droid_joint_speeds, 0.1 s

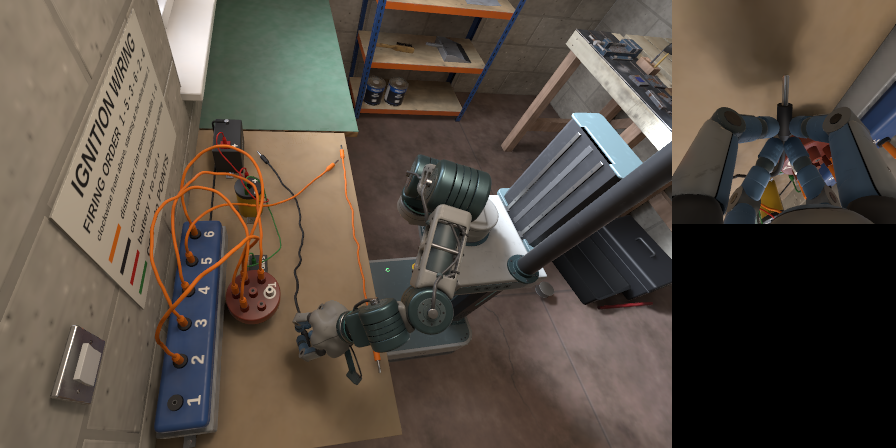R joints 12 -77 39 83 50 50 53, 567 269 938, 42 -25 -87, 76 -42 49, 14, tips 0 -20 156, 21 0 157, 0 13 159, -14 0 159. Torso joints 579. Base. Camera 638 478 1715, -20 -53 -83, -98 15 14

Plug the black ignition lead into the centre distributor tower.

[-0.23, 0.01, -0.09, 0.33, 0.75, -0.56, -0.76, 1.00, 0.000, 0.000, 0.000, 0.000, 0.000, 0.000, 0.000, 0.000, 0.000, 0.000, 0.000, 0.000, 0.000, 0.000, 0.000, 0.00]
